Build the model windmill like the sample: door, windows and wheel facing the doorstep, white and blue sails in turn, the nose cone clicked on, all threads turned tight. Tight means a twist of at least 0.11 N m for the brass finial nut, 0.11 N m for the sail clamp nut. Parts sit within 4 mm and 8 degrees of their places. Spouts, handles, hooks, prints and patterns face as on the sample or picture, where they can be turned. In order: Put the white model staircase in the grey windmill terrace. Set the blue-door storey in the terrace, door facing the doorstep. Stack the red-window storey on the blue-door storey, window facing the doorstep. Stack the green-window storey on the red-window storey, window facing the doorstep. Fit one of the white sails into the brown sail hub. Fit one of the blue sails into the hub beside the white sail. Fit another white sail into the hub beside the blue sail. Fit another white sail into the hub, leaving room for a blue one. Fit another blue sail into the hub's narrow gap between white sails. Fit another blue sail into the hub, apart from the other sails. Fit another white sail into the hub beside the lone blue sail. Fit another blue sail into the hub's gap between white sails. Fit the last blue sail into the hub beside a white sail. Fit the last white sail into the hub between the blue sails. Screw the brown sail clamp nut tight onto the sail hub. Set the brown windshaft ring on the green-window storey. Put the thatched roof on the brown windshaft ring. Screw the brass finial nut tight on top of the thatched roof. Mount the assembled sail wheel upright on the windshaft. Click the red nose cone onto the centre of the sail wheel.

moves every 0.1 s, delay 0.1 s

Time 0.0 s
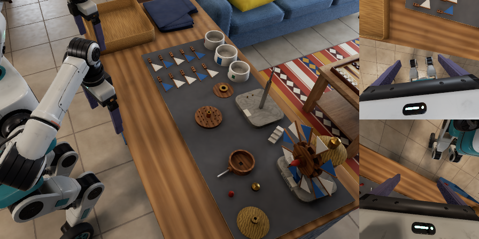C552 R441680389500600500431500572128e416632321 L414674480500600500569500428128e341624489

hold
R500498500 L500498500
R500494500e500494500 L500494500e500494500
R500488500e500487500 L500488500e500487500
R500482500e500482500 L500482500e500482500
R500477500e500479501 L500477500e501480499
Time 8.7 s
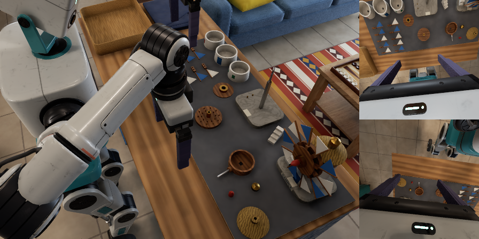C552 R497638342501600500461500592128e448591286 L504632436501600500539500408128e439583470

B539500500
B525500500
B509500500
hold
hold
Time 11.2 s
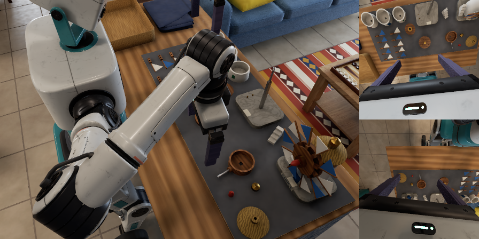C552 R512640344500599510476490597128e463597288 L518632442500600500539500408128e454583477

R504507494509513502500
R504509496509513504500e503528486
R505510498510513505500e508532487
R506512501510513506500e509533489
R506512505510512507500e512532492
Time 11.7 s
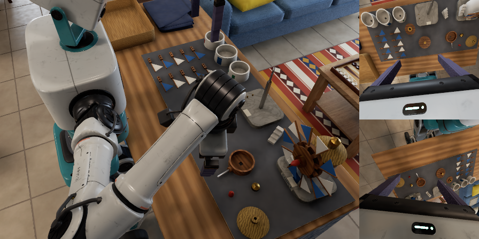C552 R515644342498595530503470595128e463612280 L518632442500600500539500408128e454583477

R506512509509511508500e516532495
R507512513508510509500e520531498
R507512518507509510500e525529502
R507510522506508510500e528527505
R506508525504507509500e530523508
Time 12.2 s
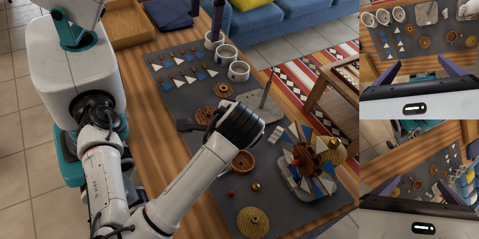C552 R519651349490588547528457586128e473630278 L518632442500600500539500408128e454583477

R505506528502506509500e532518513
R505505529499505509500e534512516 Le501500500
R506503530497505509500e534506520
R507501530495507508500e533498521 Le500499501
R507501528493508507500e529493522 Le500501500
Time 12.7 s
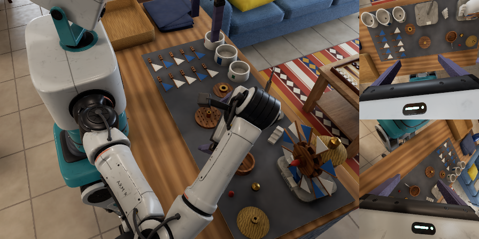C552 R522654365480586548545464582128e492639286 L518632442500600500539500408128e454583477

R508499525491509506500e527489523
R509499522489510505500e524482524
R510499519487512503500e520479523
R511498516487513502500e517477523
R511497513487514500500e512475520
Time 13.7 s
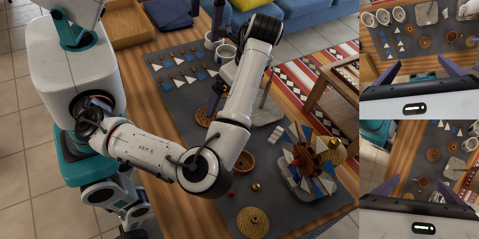C552 R534651381490599514582501558128e511617309 L518632442500600500539500408128e454583477

R509493499492511495500e497481510
R508493499494510496500e497484508
R507494498495508496500e497488506
R505496498496505497500e497491504
R503498499498503498500
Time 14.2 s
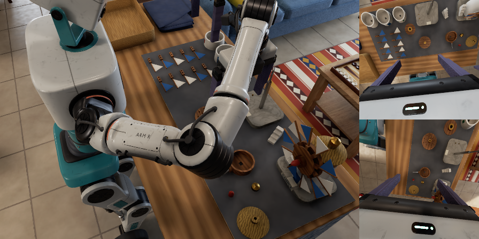C552 R538647381499600501591501541128e511606315 L518632442500600500539500408128e454583477

R501498500
hold
R500500500500500500500
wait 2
R506499503501503500460 L495499505
R514497507501507500460 L489497512
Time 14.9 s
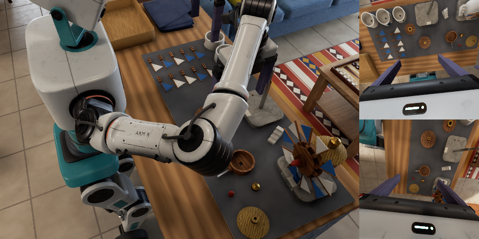C552 R539647381500600500592500539128e510605316 L518632442500600500539500408128e454583477

R527497514502512499460 L481497522
R540499521503517498500 L474501530e473492532
R546500524503520498500 L471510533e470494536
R549500524504521498460 L471519532e471500537
R550500524504521498460 L473528530e474505536
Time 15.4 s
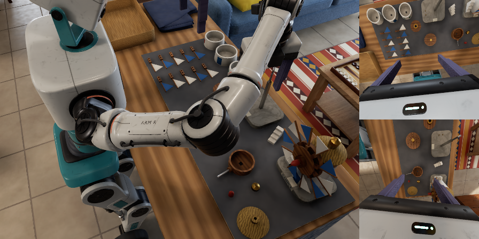C552 R556646389501600504599498514089e515603328 L507634455500600500539500408128e443580492

R549501524504520498460 L476533527e477509532
R546503523504520497460 L478533524e480510528
R543506521503519497469 L480531522e482511525
R537516518503517498500 L480531522e482512524
R530532515503517498500 L478534525e480514525
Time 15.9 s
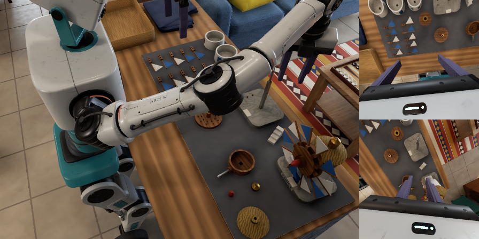C552 R581647401506599509597496475044e520605353 L494651470500600500539500408128e430584510

R521544509503515498500 L477535526e478516525
R510550504503510498500 L477535525
R503553501503508499500 L477535525e479527526
R501553500502507500500 L476535526e479532527
R501553501502507500500 L477534526e478532524
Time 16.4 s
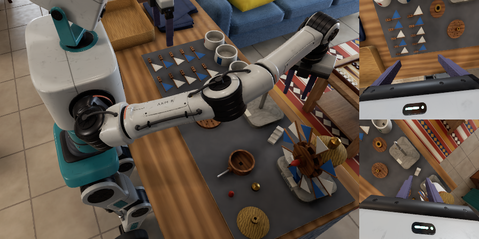C552 R591671405510599512588497452044e524616352 L481670484500600500539500408128e418595524

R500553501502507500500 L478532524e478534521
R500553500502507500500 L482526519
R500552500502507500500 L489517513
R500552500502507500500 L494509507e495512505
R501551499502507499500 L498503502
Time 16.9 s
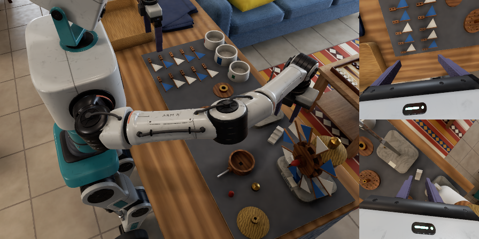C552 R591701406512598514580499441044e527628346 L471686496500600500539500408128e407611534

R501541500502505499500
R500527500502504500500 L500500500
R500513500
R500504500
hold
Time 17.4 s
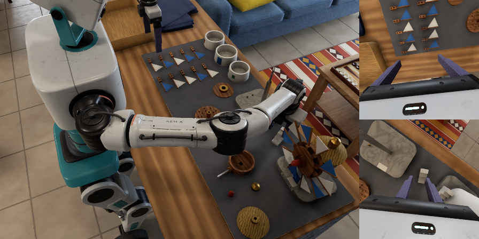C552 R591720406514598516575500433044e528637345 L471687496500600500539500408128e406613535

R500500500
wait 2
R505500499499502500500
R512500497499505499500
R520500496499509498500
R526499493498512498500
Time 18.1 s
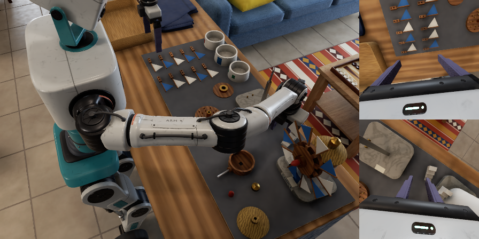C552 R593720405515598515572499431044e528637347 L471687496500600500539500408128e407613535

R522499495498510499500
R515499497499507499500
R508500498
hold
hold
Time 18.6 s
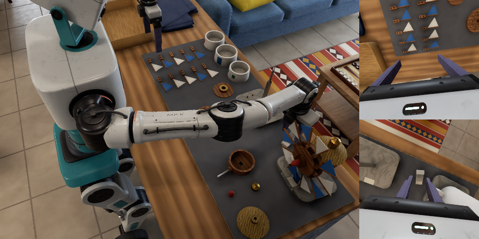C552 R603720402518598510561497421044e528640357 L471687496500600500539500408128e407613535

hold
hold
R501507500499500499500
R502514500
R502518500
R502518501
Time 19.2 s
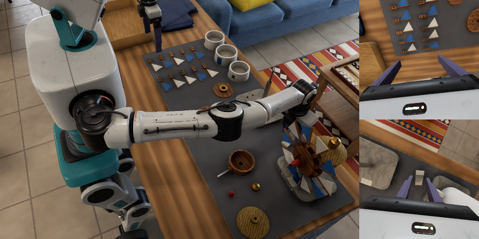C552 R603722402519598509561495421044e528642358 L470687496500600500539500408128e407613535

R502516501
R501513500
R501508500
hold
hold
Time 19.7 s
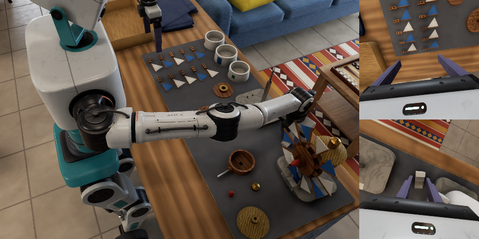C552 R605731402519598509561495421044e527648362 L471687496500600500539500408128e407613535

R500500500500500500460
R500500500500500500460
R499500500500500500460
R500500500500500500460
hold
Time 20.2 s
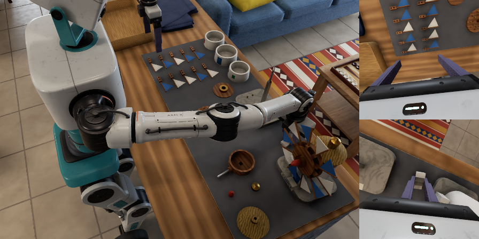C552 R604731402519598509561495421027e527648362 L471687496500600500539500408128e407613535

hold
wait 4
R500492500
R497484502500501500500
R486479507500502500500
R472478512500503500500e503469474 Le500501500
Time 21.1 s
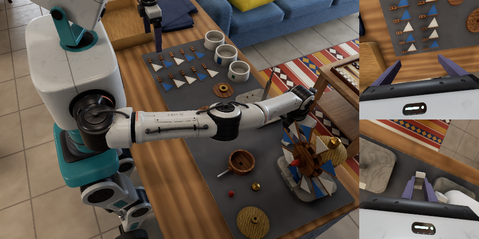C552 R604727403520598509560495420027e527645360 L471687496500600500539500408128e407613535

R463478516501504501500e500466477
R457478519501504502500e498472482
R456478520501504502500e497475487
R456478521501504501500
R457481524500504501500
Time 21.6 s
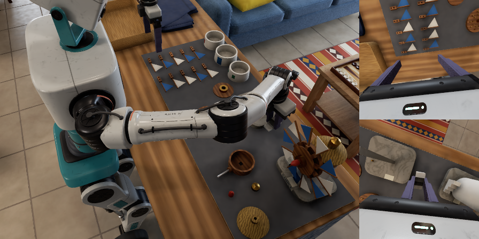C552 R584715412520598509554496416027e527629349 L471687496500600500539500408128e407613535

R460485528500504502500
R470494537501505502500
R481503545501505501500
R495513547501504501500
R507519547501504500500
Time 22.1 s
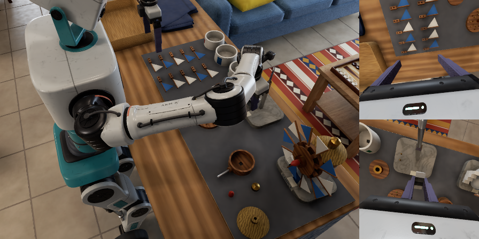C552 R566710430519598508547498412027e526623358 L470687496500600500539500408128e407613535

R513521545502504500500
R514520542502504499500
R510515532501503499500
R507509521
R505504510501501499500
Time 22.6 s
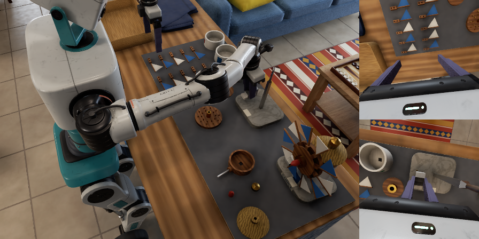C552 R571720453518598508540500408027e520638386 L471687496500600500539500408128e407613535

hold
hold
hold
R500500500
hold
hold
